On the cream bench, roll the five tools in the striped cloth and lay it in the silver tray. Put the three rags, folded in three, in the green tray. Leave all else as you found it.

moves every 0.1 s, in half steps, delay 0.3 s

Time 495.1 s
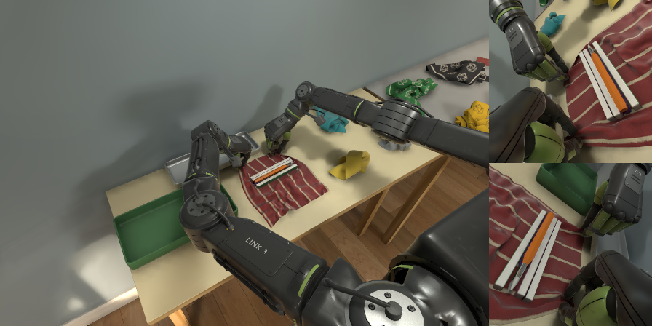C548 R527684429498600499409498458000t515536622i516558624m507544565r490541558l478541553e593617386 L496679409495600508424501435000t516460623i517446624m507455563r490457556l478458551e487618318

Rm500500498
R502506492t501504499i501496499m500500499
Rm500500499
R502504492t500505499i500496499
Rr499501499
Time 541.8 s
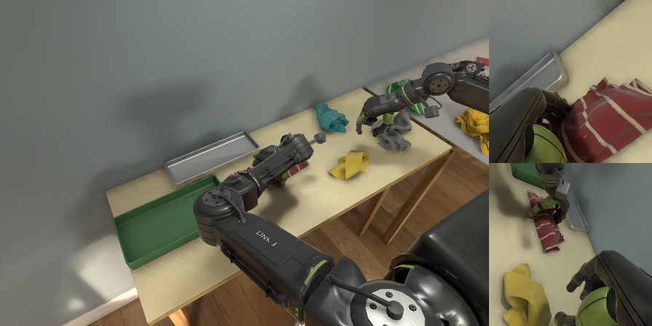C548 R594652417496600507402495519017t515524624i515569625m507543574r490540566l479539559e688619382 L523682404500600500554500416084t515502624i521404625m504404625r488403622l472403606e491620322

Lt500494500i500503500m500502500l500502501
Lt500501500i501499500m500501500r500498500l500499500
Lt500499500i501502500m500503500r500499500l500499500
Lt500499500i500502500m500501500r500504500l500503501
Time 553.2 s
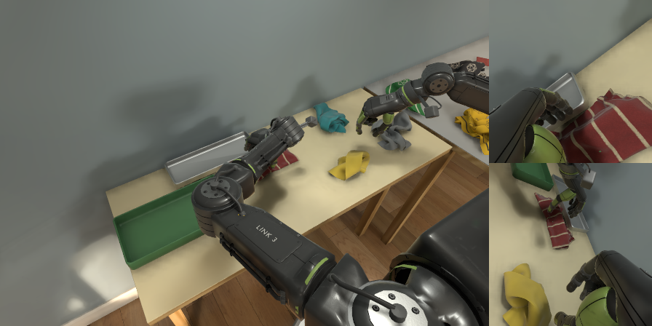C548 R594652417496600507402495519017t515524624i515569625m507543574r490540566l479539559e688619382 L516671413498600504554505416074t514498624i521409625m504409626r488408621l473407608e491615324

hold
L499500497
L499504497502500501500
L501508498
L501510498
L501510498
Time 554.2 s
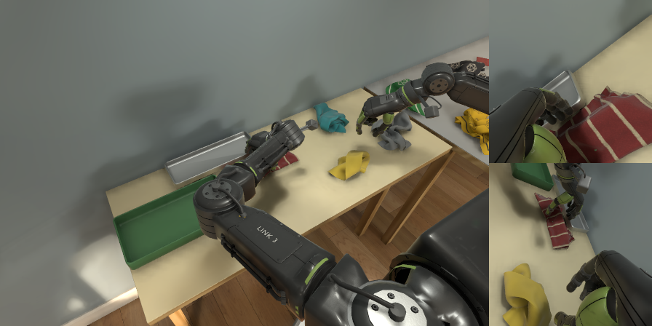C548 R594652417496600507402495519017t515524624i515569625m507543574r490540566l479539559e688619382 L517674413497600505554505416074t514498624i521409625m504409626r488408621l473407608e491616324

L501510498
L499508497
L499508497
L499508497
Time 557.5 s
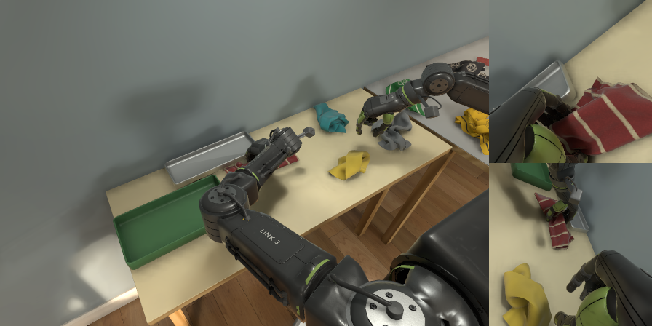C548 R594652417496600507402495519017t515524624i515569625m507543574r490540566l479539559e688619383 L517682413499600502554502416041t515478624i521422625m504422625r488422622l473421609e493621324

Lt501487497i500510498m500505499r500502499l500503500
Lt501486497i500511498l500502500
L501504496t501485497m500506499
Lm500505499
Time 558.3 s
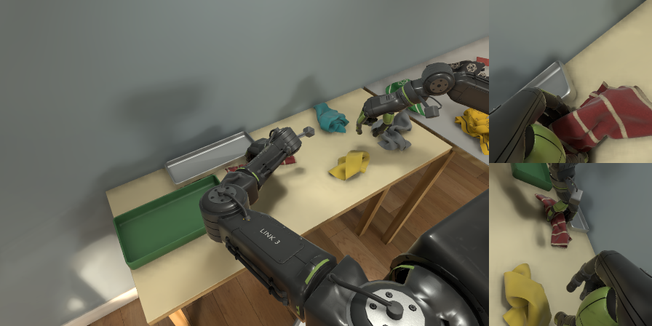C548 R594652417496600507402495519017t515524624i515569625m507543574r490540566l479539559e688619382 L516682413499600502554503416038t516478624i521425625m504426625r488425621l472428609e494621324

hold
hold
hold
hold
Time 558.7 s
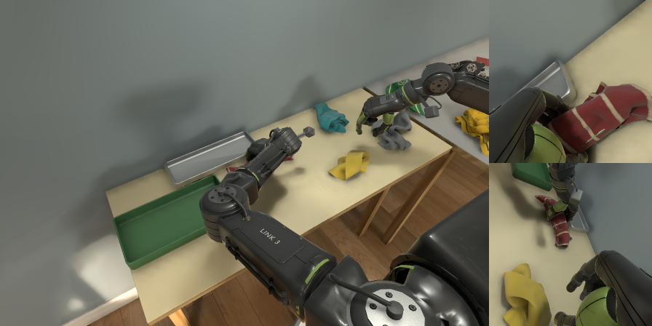C548 R594652417496600507402495519017t515524624i515569625m507543574r490540566l479539559e688619382 L517682413499600502554502416038t516478624i521425625m504426625r488426621l473428609e494621324

L499504496
hold
hold
hold
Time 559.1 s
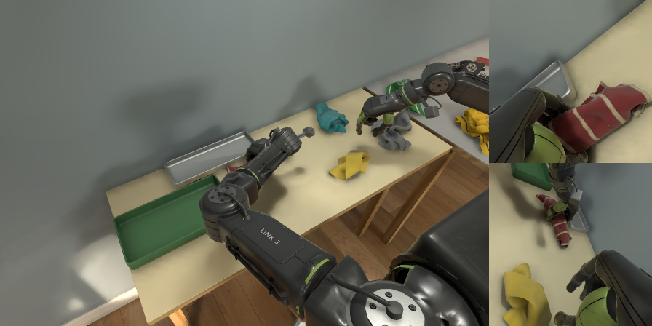C548 R594652417496600507402495519017t515524624i515569625m507543574r490540566l479539559e688619382 L517682413499600502554503416038t516478624i521425625m504426625r488426621l473428609e494621324

L501502496
hold
hold
hold
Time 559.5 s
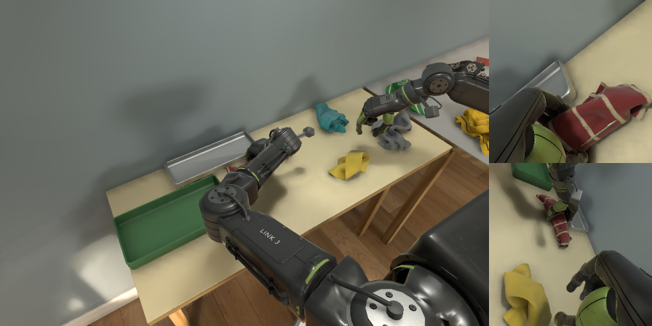C548 R594652417496600507402495519017t515524624i515569625m507543574r490540566l479539559e688619382 L517682413499600502554502416038t516478624i521425625m504426625r488426621l473428609e493621324

hold
L501504496
hold
hold
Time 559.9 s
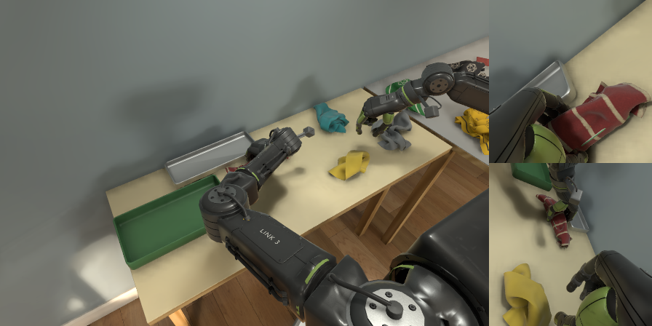C548 R594652417496600507402495519017t515524624i515569625m507543574r490540566l479539559e688619383 L517682413499600502554502416038t516478624i521425625m504426625r488426621l473428609e493621324

hold
hold
hold
L499502496
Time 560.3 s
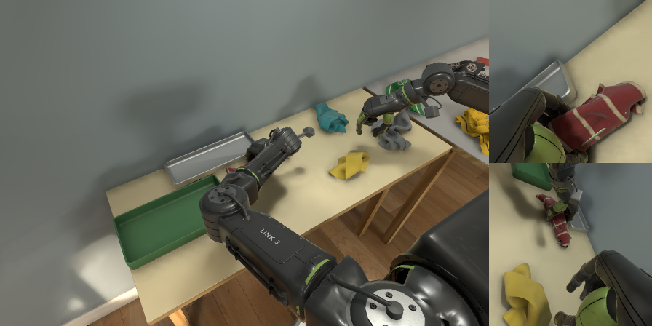C548 R594652417496600507402495519017t515524624i515569625m507543574r490540566l479539559e688619383 L517682413499600502554502416038t516478624i521425625m504426625r488426621l473428609e494621324

L499498496
L501494496
L501490498500500500500
L501484498
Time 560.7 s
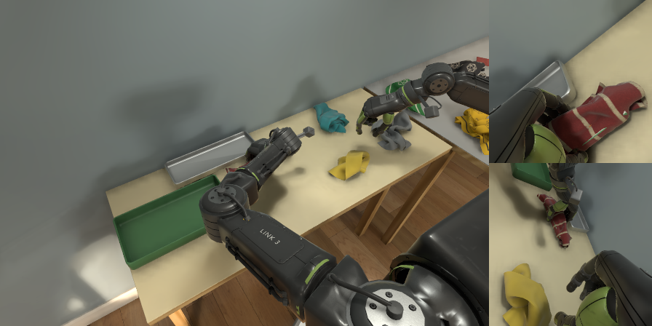C548 R594652417496600507402495519017t515524624i515569625m507543574r490540566l479539559e688619382 L517682413499600502554502416038t516478624i521425625m504426625r488426621l473428609e493621324

L499482497498500499500
L499482497
L499480497
L501480498
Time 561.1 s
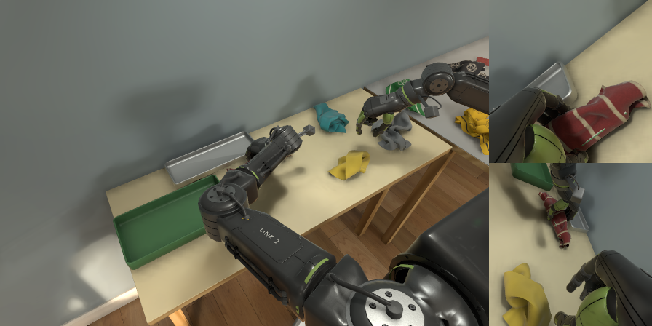C548 R594652417496600507402495519017t515524624i515569625m507543574r490540566l479539559e688619382 L517680413499600501554502416038t516478624i521425625m504426625r488426621l473429609e493620324

L499482497500502500500
L499482497t500484497
L499482497
L499482497499500497500
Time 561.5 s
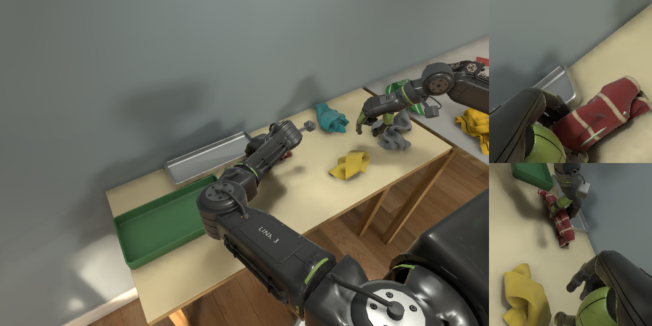C548 R594652417496600507402495519017t515524624i515569625m507543574r490540566l479539559e688619382 L517677413499600501554501416038t516478624i521425625m504426625r488425621l473429609e493618324

L499482497
L497484497500502500500l500501500
L499486496
L499490497m500506499
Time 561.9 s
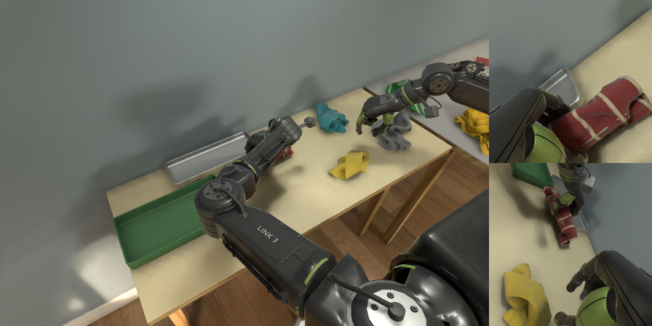C548 R594652417496600507402495519017t515524624i515569625m507543574r490540566l479539559e688619382 L516674413500600500554500416038t515479624i521425625m504426625r488425621l473429609e492617324

L499492497l500501500
hold
Lt501483496
Ll500501500
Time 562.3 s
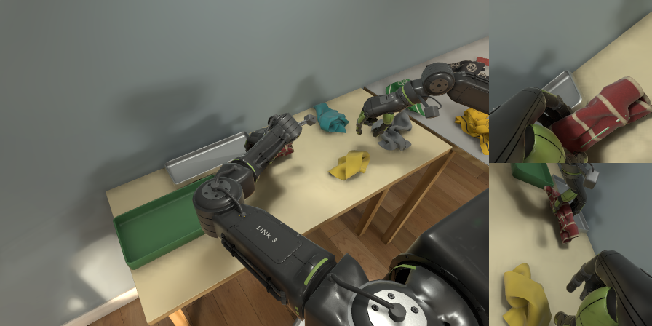C548 R594652417496600507402495519017t515524624i515569625m507543574r490540566l479539559e688619382 L516672413500600500553500415038t515479624i521426625m504426625r488425621l473429609e491616324

hold
hold
hold
hold
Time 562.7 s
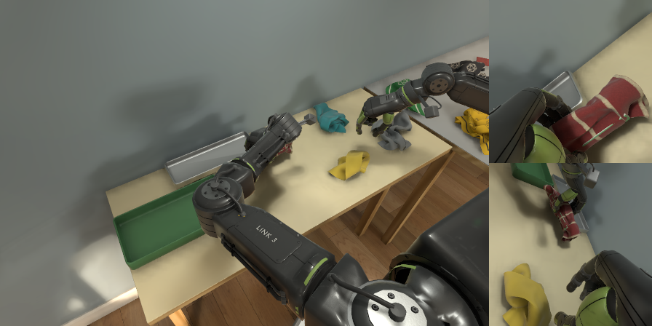C548 R594652417496600507402495519017t515524624i515569625m507543574r490540566l479539559e688619382 L516671413500600500553500415038t515479624i521426625m504426626r488425621l473430609e491616324

hold
hold
hold
hold
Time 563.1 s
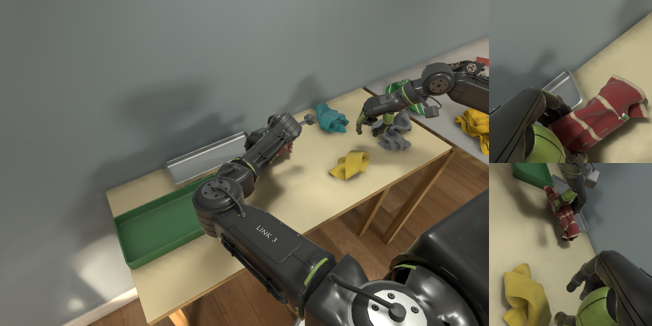C548 R594652417496600507402495519017t515524624i515569625m507543574r490540566l479539559e688619382 L516671413500600500553500415038t515479624i521426625m504426626r488425621l473431609e491616324

hold
hold
hold
hold
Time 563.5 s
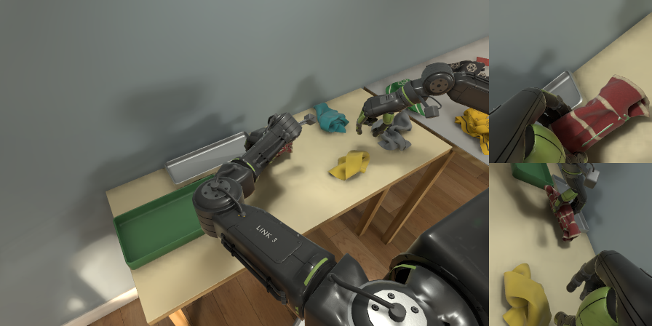C548 R594652417496600507402495519017t515524624i515569625m507543574r490540566l479539559e688619382 L516671413500600500553500415038t515479624i521426625m504426626r488425621l473431609e491616324

hold
hold
hold
hold
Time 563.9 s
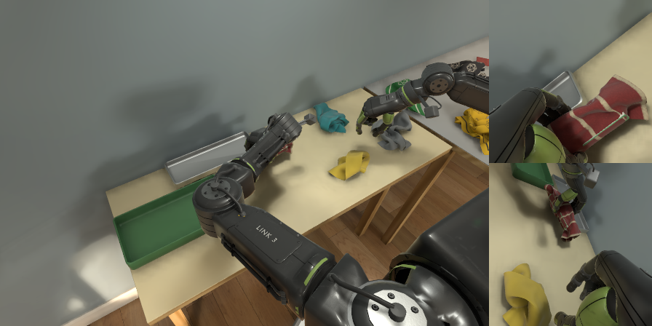C548 R594652417496600507402495519017t515524624i515569625m507543574r490540566l479539559e688619382 L516671413500600500553500415038t515479624i521426625m504426626r488425621l473431609e491616324

hold
hold
hold
hold
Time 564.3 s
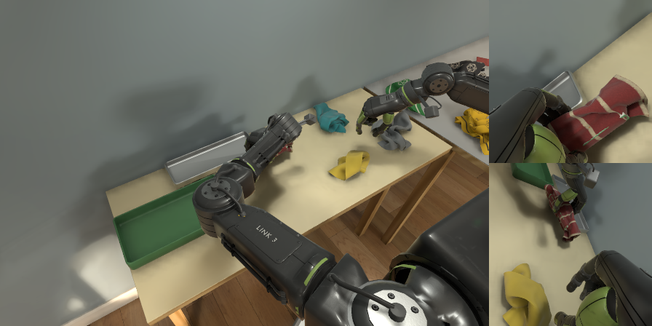C548 R594652417496600507402495519017t515524624i515569625m507543574r490540566l479539559e688619382 L516671413500600500553500415038t515479624i521426625m504426626r488425621l473431609e491616324

Li499511498l500501500
hold
hold
hold
